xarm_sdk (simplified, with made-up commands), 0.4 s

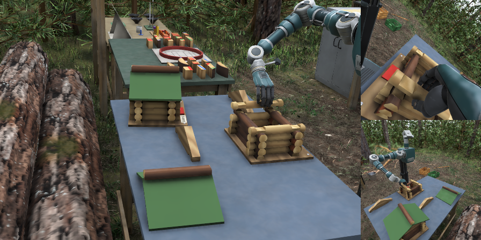R 307 -314 147, 1 16 -99, 1 99 16, 27, tips 16 25 124, 22 67 125, 4 67 126, -12 67 121, -28 63 110. Base. Camera 1099 1201 789, -24 -88 -41, -97 24 4
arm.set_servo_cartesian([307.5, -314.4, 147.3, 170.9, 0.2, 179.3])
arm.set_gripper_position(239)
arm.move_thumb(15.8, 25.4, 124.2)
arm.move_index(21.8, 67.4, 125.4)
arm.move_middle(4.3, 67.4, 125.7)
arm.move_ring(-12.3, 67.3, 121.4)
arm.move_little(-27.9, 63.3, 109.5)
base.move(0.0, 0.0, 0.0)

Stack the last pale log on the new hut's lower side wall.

arm.set_servo_cartesian([307.3, -313.2, 145.3, 170.9, 0.4, 179.8])
arm.set_gripper_position(111)
arm.move_thumb(16.5, 64.4, 107.2)
arm.move_index(20.0, 45.5, 117.4)
arm.move_middle(4.7, 54.7, 121.2)
arm.move_ring(-12.4, 61.3, 119.9)
arm.move_little(-27.9, 63.2, 109.5)
